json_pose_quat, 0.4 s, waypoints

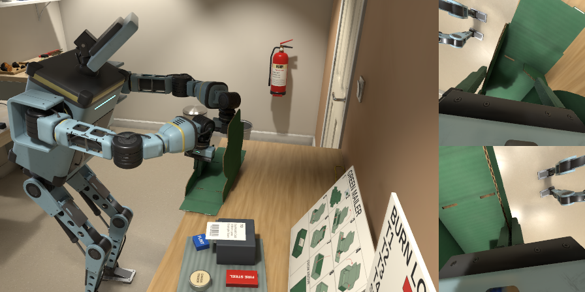R 555 -51 876, -12 -3 -99, -99 9 12, 3. L 621 98 924, -14 -12 -98, 98 15 -16, 102. Base. Camera 892 -1217 1605, -19 87 -45, 98 21 0
{"right": {"position": [0.555, -0.051, 0.876], "rotation": [0.055, 0.675, -0.735, -0.030], "gripper": 0.003}, "left": {"position": [0.621, 0.098, 0.924], "rotation": [0.015, -0.646, -0.758, 0.091], "gripper": 0.102}, "base": [0.000, 0.000, 0.000]}

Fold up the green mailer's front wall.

{"right": {"position": [0.563, -0.051, 0.875], "rotation": [0.095, 0.667, -0.735, -0.075], "gripper": 0.001}, "left": {"position": [0.620, 0.099, 0.913], "rotation": [0.030, -0.645, -0.756, 0.105], "gripper": 0.103}}
